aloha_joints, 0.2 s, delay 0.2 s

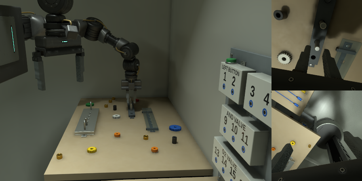R joints 131 33 -113 128 -70 28 -141, 419 -223 356, 0 0 -100, -59 -80 0, 110. L joints 91 48 -123 70 -59 11 32, 552 502 71, 0 0 -100, 99 11 0, 27. Torso joints 835. Base. Camera 654 -881 517, -5 96 -27, 100 6 0
[1.584, 0.838, -2.151, 1.222, -1.031, 0.195, 0.551, 0.24, 2.291, 0.580, -1.972, 2.227, -1.222, 0.482, -2.467, 1.00, 0.835, 0.000, 0.000, 0.000]

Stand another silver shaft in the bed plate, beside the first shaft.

[1.535, 0.825, -2.148, 1.183, -0.993, 0.194, 0.538, 0.24, 2.292, 0.581, -1.971, 2.228, -1.222, 0.482, -2.466, 1.00, 0.835, 0.000, 0.000, 0.000]
